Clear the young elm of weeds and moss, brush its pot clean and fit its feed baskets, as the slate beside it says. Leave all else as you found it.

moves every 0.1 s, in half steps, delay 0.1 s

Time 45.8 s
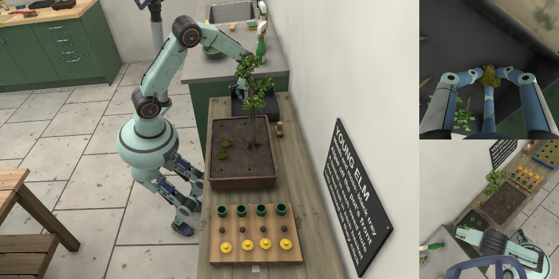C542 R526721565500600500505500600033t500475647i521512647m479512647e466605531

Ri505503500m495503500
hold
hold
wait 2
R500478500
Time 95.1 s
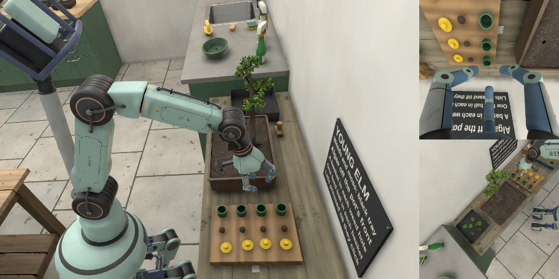C542 R524682390527596497551488585045t500470647i526515646m474515646e428592395

R569576487
R558562491496502497500
R540544492
R520522495
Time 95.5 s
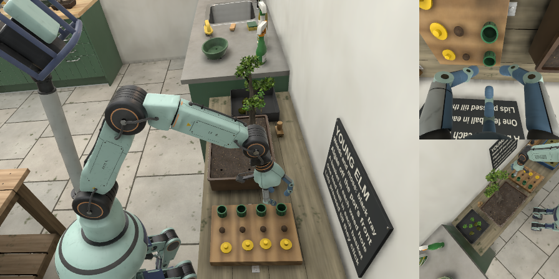C542 R537696388528596494552490585045t500470647i526515646m474515646e442601394

R505506497
R500500500
hold
R500504500
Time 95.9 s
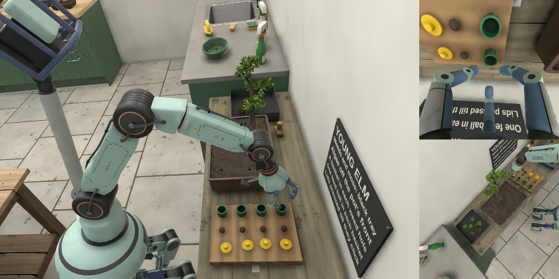C542 R539698387529596494553490585045t500470647i526515646m474515646e442602394

R501522502
R502540504
R502550504
R501550502
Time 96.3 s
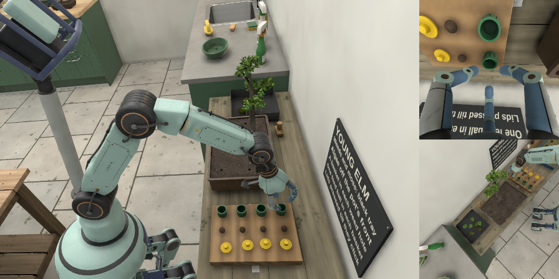C542 R539704388529596494553490584045t500470647i526515646m474515646e445604394

R500546500
R499540498
R500522500
hold
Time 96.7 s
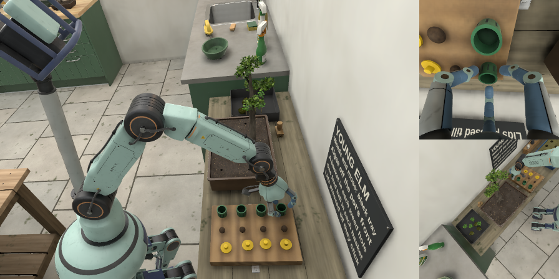C542 R539713388528596494553490584045t500470647i526515646m474515646e448607395

hold
Rt500505500i495498500m504498500
Ri491495500
Rt500505500i496498500m504498500
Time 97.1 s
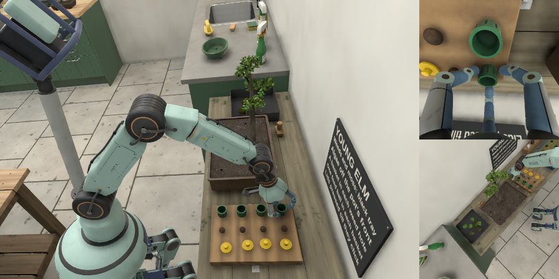C542 R539714388529596494553490584038t500473647i523513646m476514646e448607395

Rt500505500i496498500m504497500
Rt500500499i499500500m504497500
Rt500504498i495497498m504498498
Rt500509496i489494495m510494495
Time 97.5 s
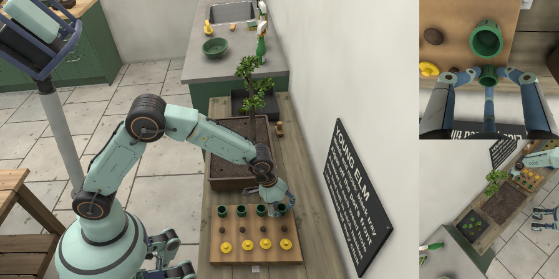C542 R539713388529596494553490584034t500474646i521512647m478513647e448606395

Rt500514495i484490492m515491492
Ri484490492m515491493
hold
hold
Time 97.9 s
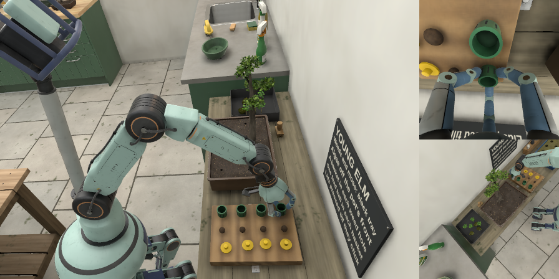C542 R539714388528596494553490584031t500475646i519511646m480512646e448607395

R502478499t500513495
R502454499
R500436500
R499428503500502500500
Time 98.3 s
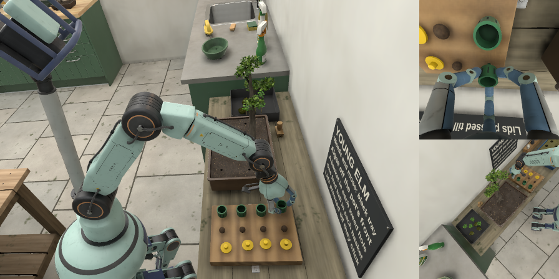C542 R539705388529596494553490584031t500476646i519511646m480512646e445604394

R488436512
R473448528
R450460550
R433472569
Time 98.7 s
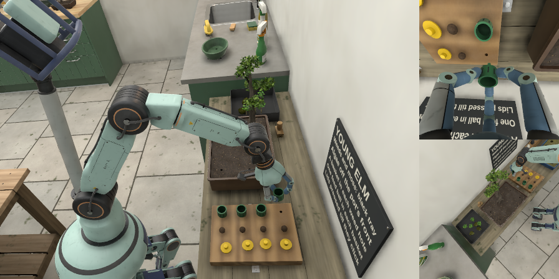C542 R533693394529596493553490584031t500476646i519511646m480512646e436597397

R423476580
R415478588502500504500
R414482589502500508500
R411488593503498512500
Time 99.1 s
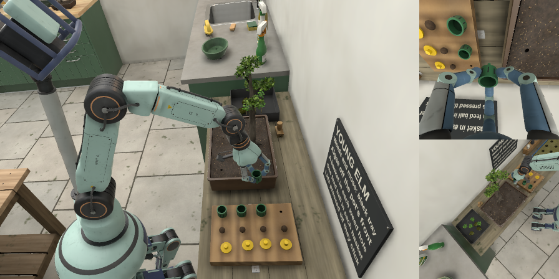C542 R515688412527596493554491584031t500476646i519511646m480512646e422590400

R411494593505498515500
R413498594507500519500
R422500598507500519500
R433502607507500519500
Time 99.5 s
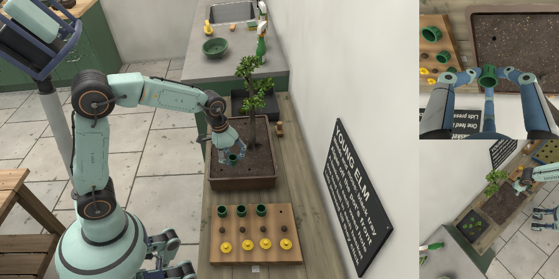C542 R497687433516599497554494584031t500476646i519511646m480512646e415588402

R449500617505500515500
R466502622503500512500
R486502626
R503502629
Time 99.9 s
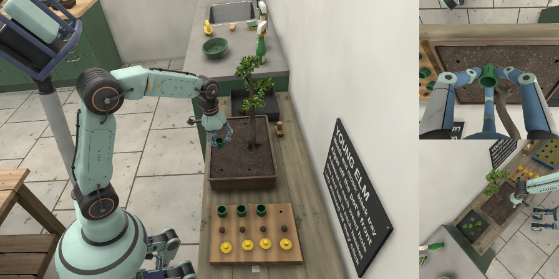C542 R488687459508600498554497584031t500476646i519511646m480512646e420592410

R523500629502500499500
R542500622500500496500
R563498607499500489500
R583498592498500486500
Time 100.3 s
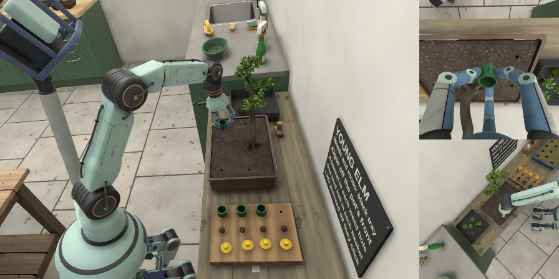C542 R497687485511599497555496584031t500476646i519511646m480512646e431604426

R590498570496500482500
R591498552498500481500
R576496535499498485500
R556498520499500487500i486490493m514490493
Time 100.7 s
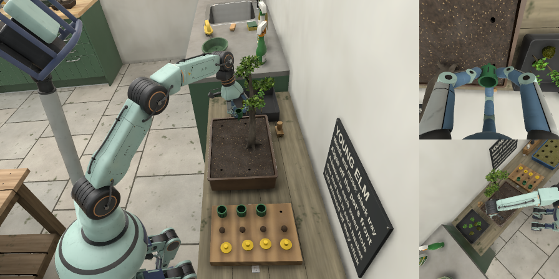C542 R515686497522597495554492584031t500476646i519511646m480512646e441620438

R530500508
R511500504
hold
hold
R498518501
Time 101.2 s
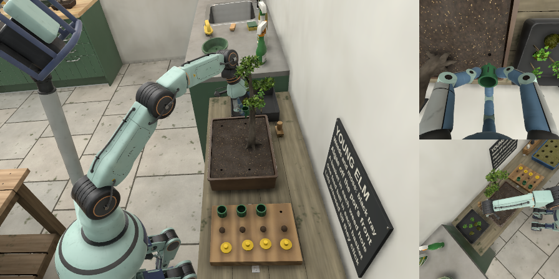C542 R519686498525597494554491584031t500475646i519511646m479512646e442623440

R496534502498498501500
R496538500
R497534499501500502500
R500530500
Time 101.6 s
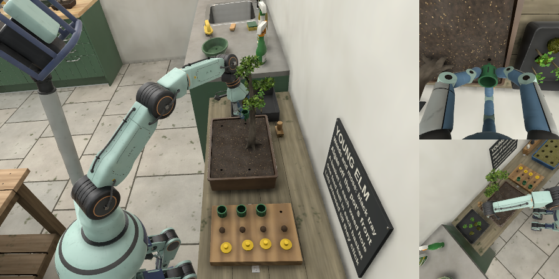C542 R518693499525597493553492584031t500475646i519511646m479512646e443624440

R500530500
R500530500
R500526500
R500516500
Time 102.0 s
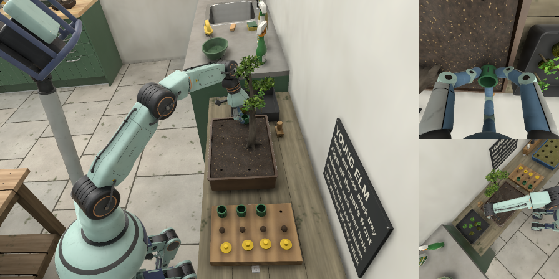C542 R518699499524597494553492584031t500475646i519511646m479512646e443625441

hold
hold
hold
Rt500507498i493495497m507495497
Rt500501500i499500500m501500500
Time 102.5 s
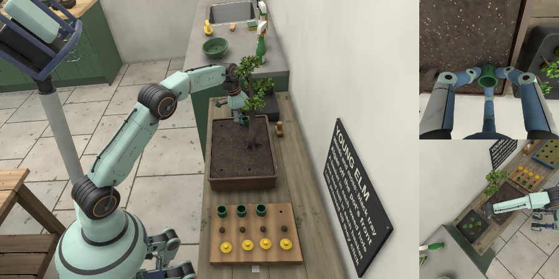C542 R518700499524597494553492584031t500475646i519511646m479512646e443625441

Rt500498500i502501500m498501500
Rt500496500i503502500m496502500
Ri503502500
Rt500497500
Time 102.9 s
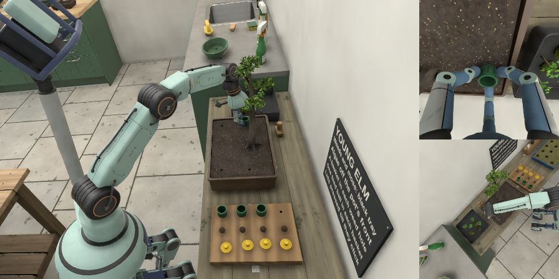C542 R518700499524597494553492584038t500471647i522512646m476513646e443625441

Ri504502500m498501500
hold
Ri503502500
Rm499501501
R497488499
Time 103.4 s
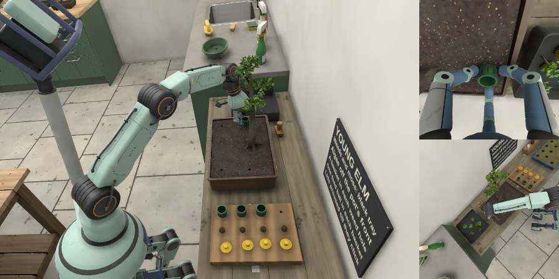C542 R518700499524597494553492584044t500470647i526515646m474514646e443625441

R491468500
R478454495499500503500
R460450486501500506500
R437460474503500512500
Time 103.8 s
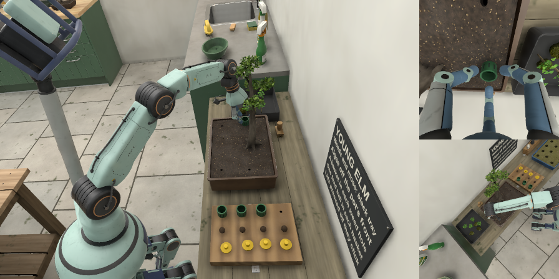C542 R515693498523597494553493584045t500470647i526515647m473515647e440619438

R412478459506500517500
R406490440507500519500
R415496418506500517500
R436498397502500514500
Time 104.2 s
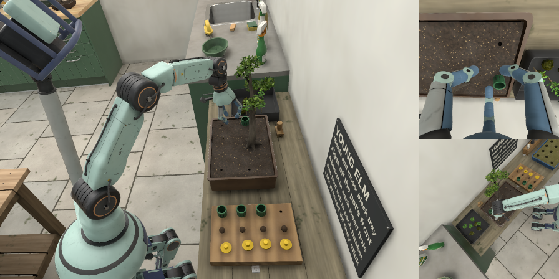C542 R497689487512599498554495584045t500470647i526515647m473515647e430602425

R463498383
R483500373500500504500
R494502370
R507504373
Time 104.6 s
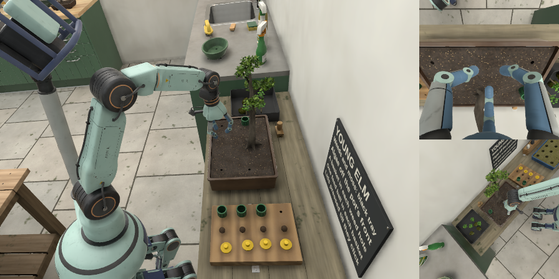C542 R489689462507600500554496584045t500470647i526515647m473515647e421592410

R520506373499500503500
R535510376497500504500
R546512381497500504500
R557516387497500504500
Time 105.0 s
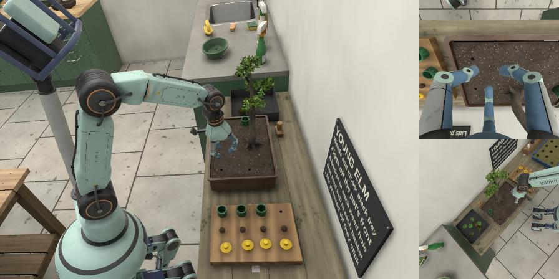C542 R494690434506600500554497584045t500470647i526515647m473515647e419590403

R566518392497500504500
R572520394499500503500
R572520394499500503500
R569518397497500504500
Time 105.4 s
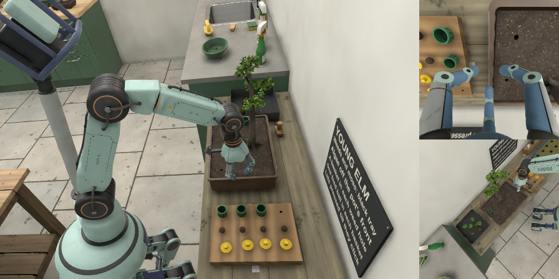C542 R508694410503600501554498584045t500470647i526515647m473515647e431595399

R563516409497500504500
R552514423
R537512443
R523508465500500500500
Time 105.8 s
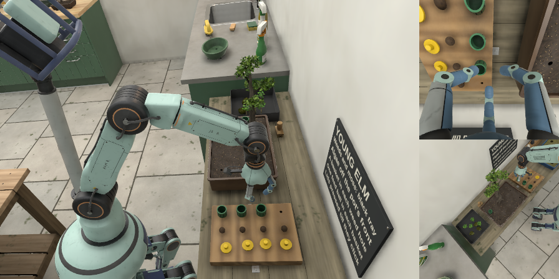C542 R521697391500600500554500584045t500470647i526515647m473515647e441601394

R511502486
hold
hold
hold
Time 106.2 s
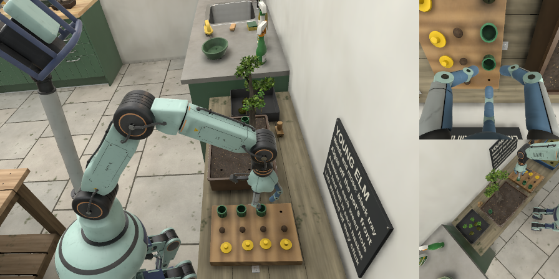C542 R523698388500600500554500584045t500470647i526515647m473515647e443602393

R498522501
R496544502497502499500
R498550501
R498548501
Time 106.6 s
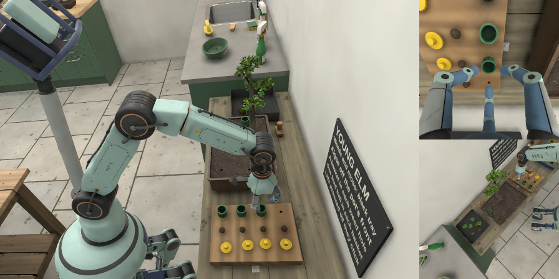C542 R522704388500600499555501584045t500470647i526515647m473515647e445603393

R498544501
R500538500
R501522502
hold
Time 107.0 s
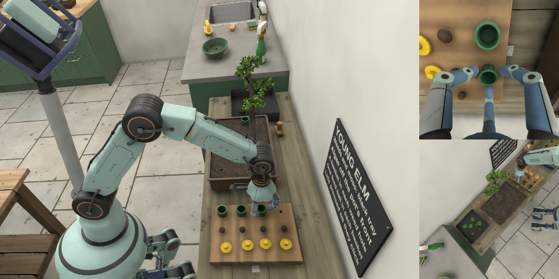C542 R522713388500600499555501584045t500470647i526515647m473515647e448606393

hold
Rt500505500i495497500m505497500
Ri491495500
Rt500505500i496498500m505497500
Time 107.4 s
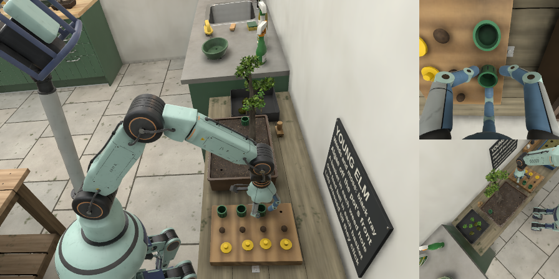C542 R522713389500600499555501584038t500473647i523513647m476513647e448606393

Rt500505500i495497500m505497500
Rt500503499i497498499m504498499
Rt500506497i492495496m508496496
Rt500509496i489494494m511494494
Ri489493494m511493494
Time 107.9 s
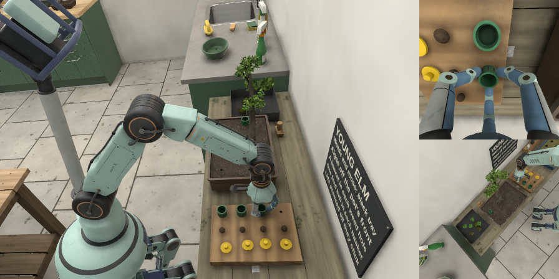C542 R522713388500600499555501584031t500475646i520511646m480512647e448606393

Ri490494495
Rt500509496
hold
R500496500
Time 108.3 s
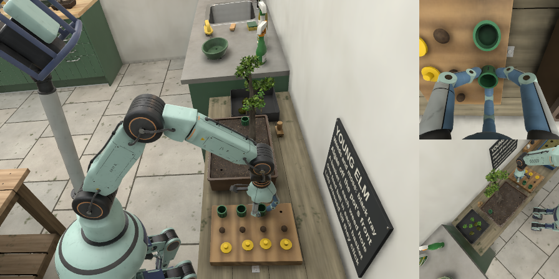C542 R522713389500600499555501584031t500475646i519511646m480511646e448606393

R500478500
R500456500t500510497i489494495m511494495
R500438500i489493495m512493495
R499430503
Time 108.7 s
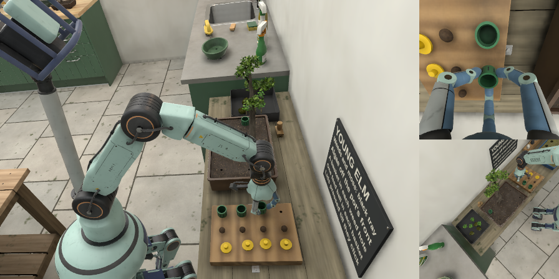C542 R522707389500600499555501584031t500475646i519511646m480512646e444603393

R490436516t500511496
R478446533
R462458560
R450470581
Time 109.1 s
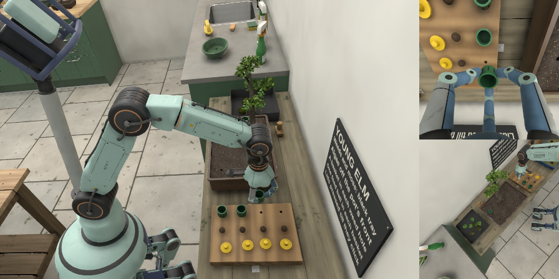C542 R519693394501600499555500584031t500476646i519511646m480512646e436597396

R439474597
R434478604502500499500t500511495i488492494m513492493
R432486605503500496500t500513495i486491493m515491493
R432492609502500495500
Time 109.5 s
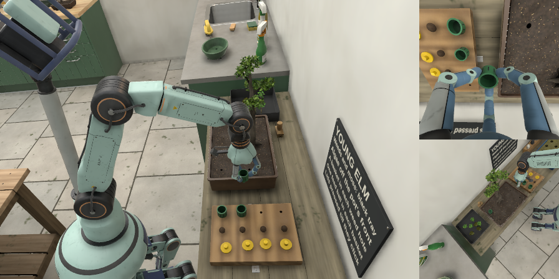C542 R505688415502600499555500584030t500476646i519511646m480512646e424591401

R435496612502500495500
R445498614
R459500621501498497500
R473502627
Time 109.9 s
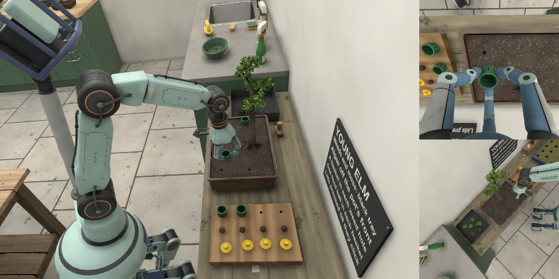C542 R492687440506600499554498584030t500476646i519511646m480512646e418590405

R490502629502500499500
R503500629
R509500628
R512502625503500501500
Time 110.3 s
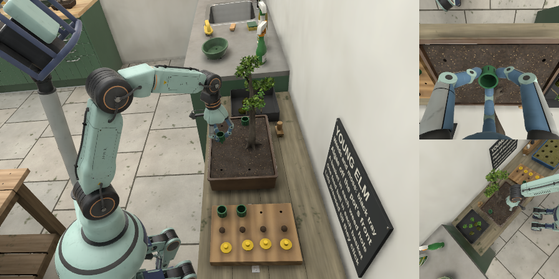C542 R491687468507600499554498584030t500476646i519511646m480512646e426597417

R511498618502500504500
R511496603503500507500
R510494582504498509500
R508494556502500508500
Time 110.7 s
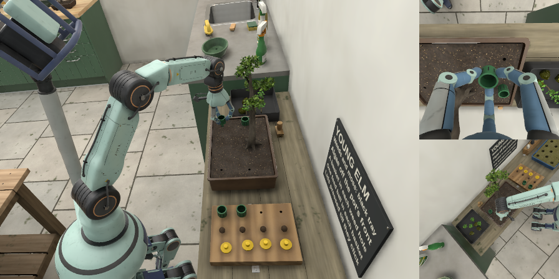C542 R493687492503600499554499584030t500476646i519511646m480512646e434609431

R505496531
hold
hold
R501500497
